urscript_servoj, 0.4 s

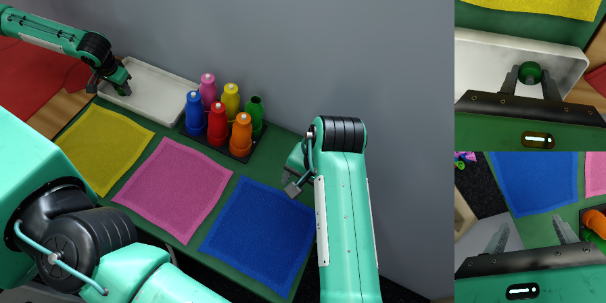R joints 123 90 -112 120 -84 98 -149, 419 -475 211, 1 2 -100, 0 100 2, 77. L joints 72 50 -90 122 60 -82 80, 503 202 20, 21 3 -98, -11 99 0, 39. Torso joints 594. Base. Camera 76 -476 841, 44 26 -86, 56 -83 4
servoj([2.1455, 1.5627, -1.9545, 2.1021, -1.4598, 1.7176, -2.5975]) # right
rq_move(75) # right
servoj([1.2521, 0.8683, -1.5751, 2.1226, 1.0547, -1.4343, 1.4004]) # left
rq_move(163) # left
set_torso([0.594])
set_base([0.000, 0.000, 0.0000])

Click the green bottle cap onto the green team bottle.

servoj([1.2737, 0.8740, -1.5560, 2.1395, 1.0854, -1.4598, 1.3995]) # left
rq_move(187) # left
set_base([0.000, 0.000, 0.0001])
